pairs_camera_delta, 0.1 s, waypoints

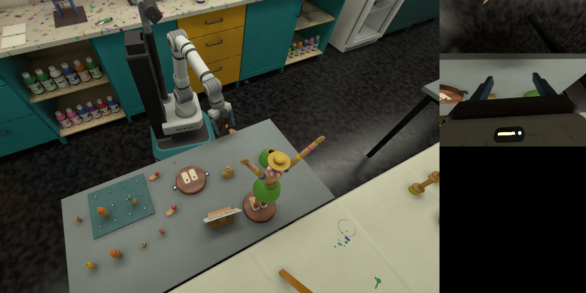R 29 -95 1136, 28 80 54, 82 -49 29, 86. Base. Camera 1662, 1 -57 -82

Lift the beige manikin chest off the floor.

position x=+4 y=-38 z=+87 rotation rx=+12.5 ry=-10.0 rz=+1.8 | base forward=+0 left=+0 turn_left=+0.1
